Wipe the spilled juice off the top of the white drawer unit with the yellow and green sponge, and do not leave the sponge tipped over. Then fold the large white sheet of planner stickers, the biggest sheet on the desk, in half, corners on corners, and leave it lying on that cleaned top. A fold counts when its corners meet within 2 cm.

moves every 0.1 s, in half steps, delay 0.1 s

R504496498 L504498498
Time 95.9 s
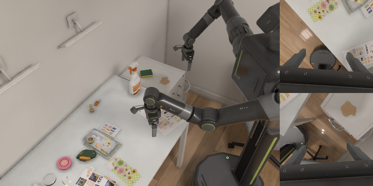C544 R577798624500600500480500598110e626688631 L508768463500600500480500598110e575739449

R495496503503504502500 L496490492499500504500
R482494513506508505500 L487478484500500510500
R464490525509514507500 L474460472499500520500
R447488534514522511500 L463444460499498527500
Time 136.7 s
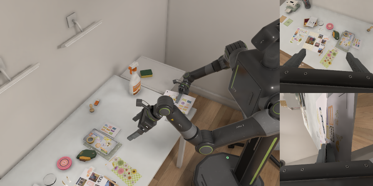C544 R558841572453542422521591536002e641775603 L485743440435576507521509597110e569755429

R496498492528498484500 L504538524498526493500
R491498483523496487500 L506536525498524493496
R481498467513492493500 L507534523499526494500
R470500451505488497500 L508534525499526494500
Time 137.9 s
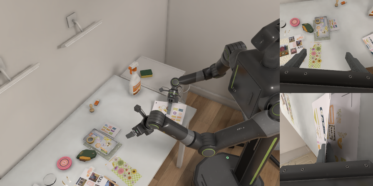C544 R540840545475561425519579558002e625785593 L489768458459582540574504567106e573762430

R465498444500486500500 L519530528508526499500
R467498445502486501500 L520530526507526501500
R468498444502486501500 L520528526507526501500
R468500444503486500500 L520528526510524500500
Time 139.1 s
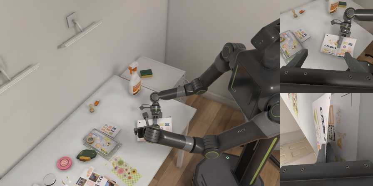C544 R516841509499562421501579562002e590791562 L501787476487568573598499518100e579769432

R467498445502486501500 L523532529506508502500
R468498447502486501500 L522530527503504502500
R472498455502490501500 L518526519
R480498464502492501500 L514518514
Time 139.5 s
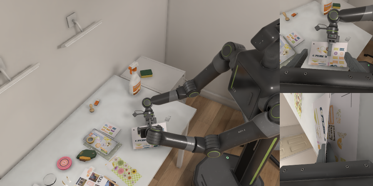C544 R509840497507561421494579561002e576786551 L506794483491564576599500512100e583772436

R489498478 L509508507
hold
hold
hold
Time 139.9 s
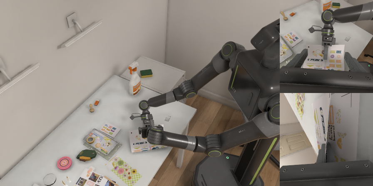C544 R506841494509561422493579561002e570782547 L507796484491564576599500512100e584774437

L502500497
L502504497
Re496508499 L504510498e492504497
R503496500e499518502 L503514500e492514497
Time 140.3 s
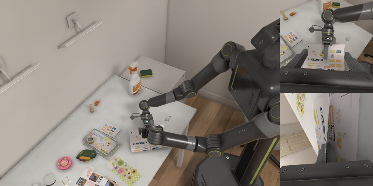C544 R506840494509561422493579561002e571783547 L507797484491564576599500512100e584774437

Re500526503 L503518500e492518497
Re500528503 L503522500e492522497
Re499532504 L504528498e492526497
Re499534504 L504532498e492530497
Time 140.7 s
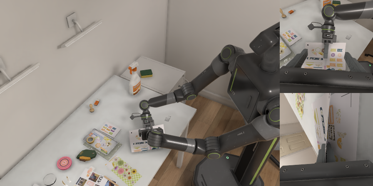C544 R506840494509561422493579561002e572789548 L507802484491564576599500512100e584779437

Re499536504 L502536497e492532497
Re496536505 L501538498500500500500e492532497
Re496536505 L503538500e492534497
Re495536503 L503540500e495536496
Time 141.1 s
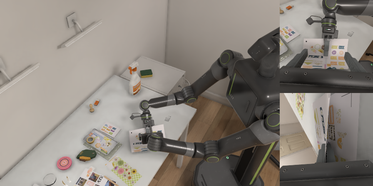C544 R506840494509561422493579561002e574797550 L507811484491564576599500512100e584787437

R501498498e493536505 L504540498e495536496
Re492534504 L504540498e495536496
Re492534504 L501538498e495534496
Re492534504 L501536498e494534498
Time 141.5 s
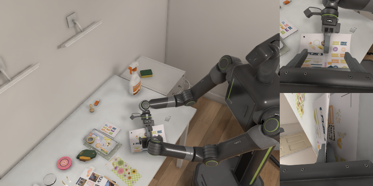C544 R506840494509561422493579561002e574806551 L507820484491564576599500512100e584796437

Re490534503 L503532500e494534498
Re489532504 L504528498e494534498
R503498500e490524503 L504524498e494526498
Re492516501 L501520498e495518496
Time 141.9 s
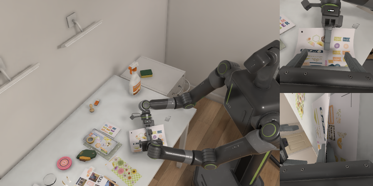C544 R506840494509561422493579561002e573814553 L507827484491564576599500512100e584804437

R501500498e491512498 L501516498e494512498
Re491508498 L503510500e495508496
L503504500
hold
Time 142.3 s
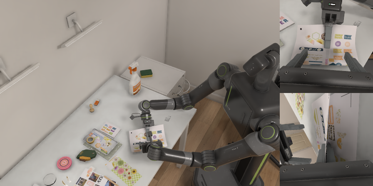C544 R506840494509561421493579561002e572818553 L507831484491564576599500512100e584808437

hold
hold
L502518497
L502534497
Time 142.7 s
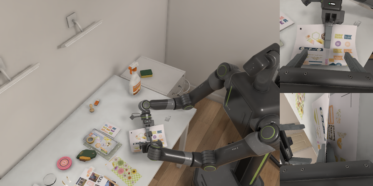C544 R506840494509561421493579561002e572818554 L507831484491564576599500512100e584808437

L504540498
L503538500
L503534500
L502530497
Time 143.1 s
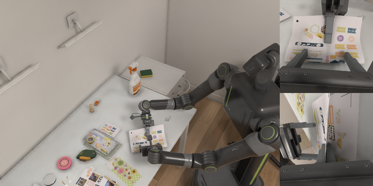C544 R506841494509561422493579561001e572818553 L507840484491564576599500512100e585809437

L502530497500500500500
L504530495
hold
R500500500501498498511
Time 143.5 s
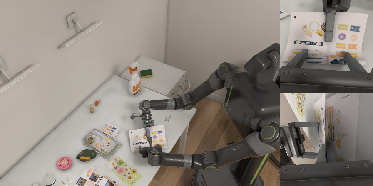C544 R506840494508562422492579561001e572818553 L507842485491563578599500511100e585809437

hold
R501498498
hold
hold
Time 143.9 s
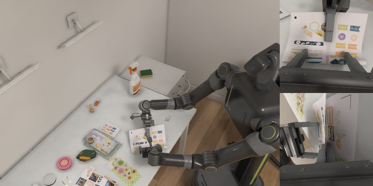C544 R506841494509562422493578562006e572817553 L507842485491562578599500512100e585809436

L504528495
hold
hold
R500500503500500500503
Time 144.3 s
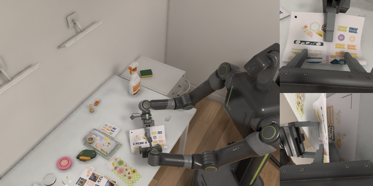C544 R507840494509562422492579561013e572817553 L507842485491562578599500511100e584809436

R498496519
R494492536500500500504
R493488553
R493486563501500498508
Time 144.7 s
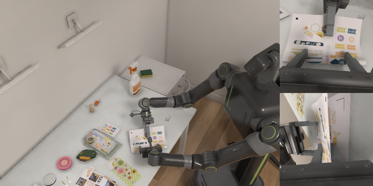C544 R506839499509562422492579561020e571817556 L507842485491562578599500511100e584809436

R491484575
R490478579500500500536
R494456559
R495432532500500500538
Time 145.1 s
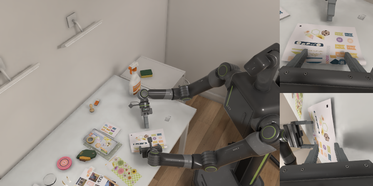C544 R504834516509562422493578562049e570812568 L507842485491562578599500511100e584809436

R497436510
R499454502
R500476497
hold
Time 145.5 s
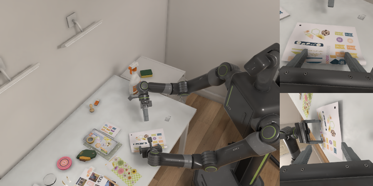C544 R504822519509562422492578562079e568808574 L507842485491562578599500512100e584809436

hold
hold
hold
hold
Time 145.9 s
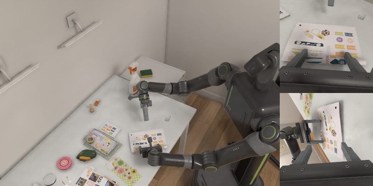C544 R504822519509562422493578562079e568807574 L507842485491562578599500511100e584809436

R498502499
hold
hold
hold
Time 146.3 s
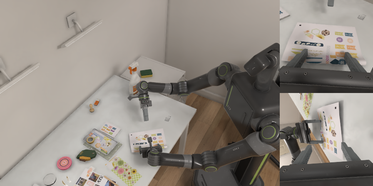C544 R504822519509562422492578562079e568807574 L507842485491562578599500511100e584809436

L504506495
L504486495
L502464497
L510452497
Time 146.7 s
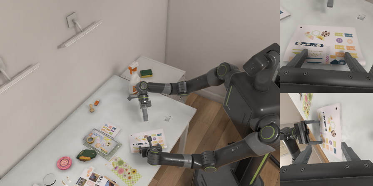C544 R503823519509562422493578562079e568808574 L507840484492564577599499512100e585809437

L534464502
L555486505
L553508507
L540524504
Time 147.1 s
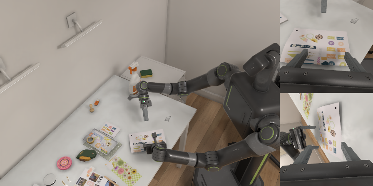C544 R503822519509562422493578562079e568808574 L514834485491564576599500512100e590813439

L522536502
L508540499
L501536498
L502532497
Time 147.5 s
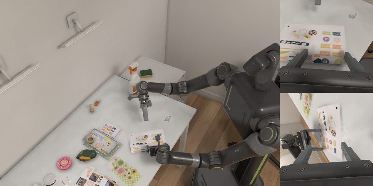C544 R503822519509562422493578562079e568807574 L518842486491564576599500512100e596817442

L504526495
hold
L504528495
L504524495
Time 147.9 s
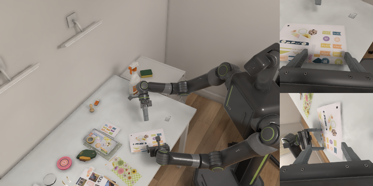C544 R504822519509562422492578562079e568807574 L518842486491562578599501511100e595817441

L504506495
L504486495
L502464497
L500452497
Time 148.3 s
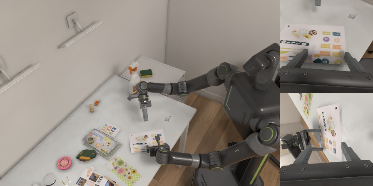C544 R503823519509562422493578562079e568808574 L518840485491564577599500512100e595817441

L483466496
L460486496
L439496493
L431496491
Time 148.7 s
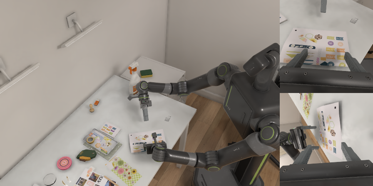C544 R503822519509562422493578562079e568808574 L511835485491564576599500511100e590813439

L432496489
L441500491
R504498498 L465516493
L488532496
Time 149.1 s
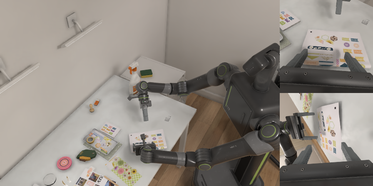C544 R503823518509562422493578562079e568808574 L497835483492564576599500511100e576800434

L500536497
L504532498
L504528498
L504526498
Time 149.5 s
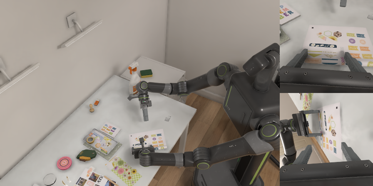C544 R503822518509562422493578562079e568808574 L496842483491564577599500511100e573796434

hold
L504526498
hold
L505524497
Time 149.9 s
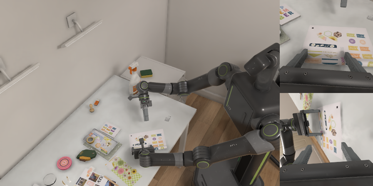C544 R504822518509562422492578562079e568807574 L496842483491563578599500511100e572794434

L505506497
L505484497
L504458498
L506438499
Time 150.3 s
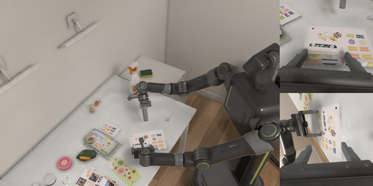C544 R503823518509562422493578562079e568808574 L495840483492564577599499512100e573796434

L507438501
L507450501
L504472501
hold
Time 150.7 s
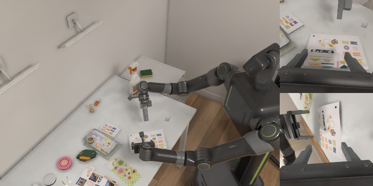C544 R503822518509562422493578562079e568808574 L496828483491564576599500512100e574798434

hold
hold
L504496498
R503490500e495492496 L504490498e494484498
